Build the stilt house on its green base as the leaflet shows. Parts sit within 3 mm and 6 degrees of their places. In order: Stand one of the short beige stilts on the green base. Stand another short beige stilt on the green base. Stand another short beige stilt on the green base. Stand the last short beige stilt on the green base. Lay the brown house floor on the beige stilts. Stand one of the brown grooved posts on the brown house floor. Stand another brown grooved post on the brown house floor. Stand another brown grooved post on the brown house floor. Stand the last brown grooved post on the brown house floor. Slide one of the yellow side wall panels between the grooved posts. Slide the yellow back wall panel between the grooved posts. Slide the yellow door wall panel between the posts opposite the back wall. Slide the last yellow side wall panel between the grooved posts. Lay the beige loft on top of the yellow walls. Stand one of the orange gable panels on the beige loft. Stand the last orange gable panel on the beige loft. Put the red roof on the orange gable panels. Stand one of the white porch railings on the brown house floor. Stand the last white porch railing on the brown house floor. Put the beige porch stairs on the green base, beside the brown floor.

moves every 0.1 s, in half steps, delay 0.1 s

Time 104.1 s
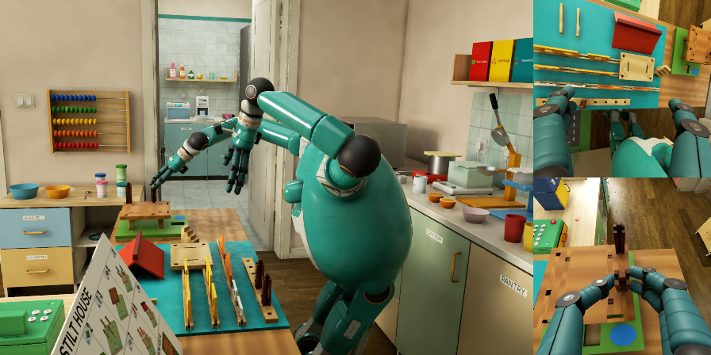C512 R401609695431572491483497598014t500485645i512516646m488516646e488554757 L481566565468592522479470593126t500575645i512427647m488427647e554544513

R500510500
R500506500
hold
hold
Rt500510496i500491497m500490497
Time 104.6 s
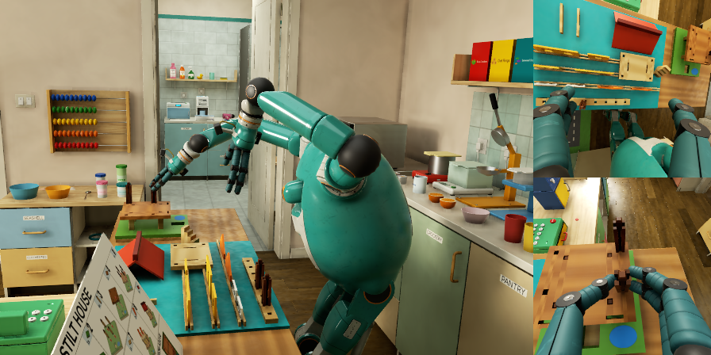C512 R401611695431572490483497598015t500484645i512516646m488516646e487555757 L481566565468592522479470593126t500575645i512427647m488427647e554544513

R500500500t500503499i500497499m500497499
Rt500499500i500501500m500501500
R500496500t500498500i500502500m500502500
R500480500t500497500i500503500m500503500
R500458500t500496500i500504500m500505500
R505434495500496500500t500487500i500513500m500513500
R513420487500492500500t500486500i500513500m500513500
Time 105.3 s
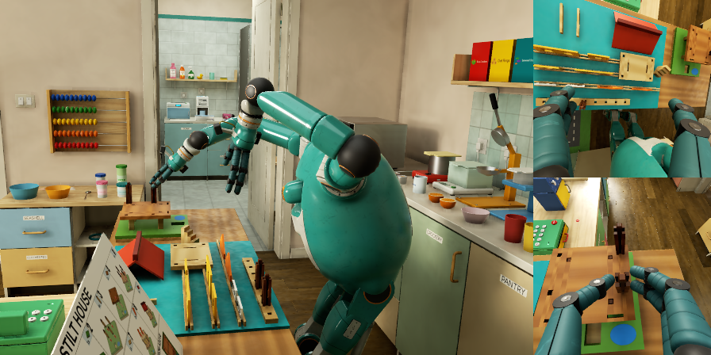C512 R401606695431572490483497598022t500480645i512519646m488519647e488553757 L480566565468592522479470593126t500575645i512427647m488427647e554544513

R534434470500482500500m500510500e515466505
R554464451500470500500t500495500i500505500
R563490442500466500500
R562504441498464498500
